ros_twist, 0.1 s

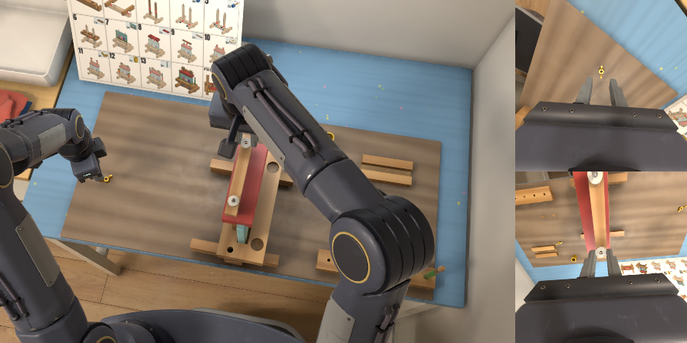R 483 5 311, 0 0 -100, 2 100 0, 19. L 447 352 90, 0 0 -100, 86 50 0, 30. Base. Camera 110 -91 1166, 34 7 -94, 18 -98 -1

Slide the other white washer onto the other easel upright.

right_twist: {linear: {x: 0.002, y: 0.000, z: -0.008}, angular: {x: 0.00, y: 0.00, z: 0.00}}
right_gripper: {position: 0.000}
left_twist: {linear: {x: 0.000, y: 0.000, z: 0.000}, angular: {x: 0.00, y: 0.00, z: 0.00}}
left_gripper: {position: 0.030}
cmd_vel: {linear: {x: 0.000, y: 0.000}, angular: {z: 0.00}}
